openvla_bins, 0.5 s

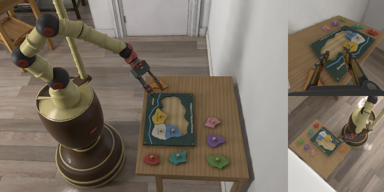R 71 -28 1510, 61 79 5, -71 58 -41, 51. Camera 1239, -8 -63 -77

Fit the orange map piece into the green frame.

127 68 183 131 139 147 160
